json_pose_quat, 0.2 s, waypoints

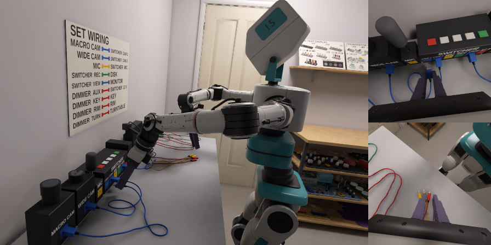R 394 -16 80, -25 -24 -94, -69 72 0, 22. L 545 445 50, 41 9 -91, 20 -98 0, 19. Base. Camera 146 1069 468, 28 -93 -23, -95 -31 9
{"right": {"position": [0.394, -0.016, 0.080], "rotation": [0.161, 0.369, -0.913, 0.064], "gripper": 0.022}, "left": {"position": [0.545, 0.445, 0.050], "rotation": [0.022, -0.972, -0.097, -0.215], "gripper": 0.019}, "base": [0.000, 0.000, 0.000]}

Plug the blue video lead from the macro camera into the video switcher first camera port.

{"right": {"position": [0.390, -0.020, 0.074], "gripper": 0.018}, "left": {"position": [0.553, 0.448, 0.050], "rotation": [0.022, -0.968, -0.097, -0.229], "gripper": 0.000}}
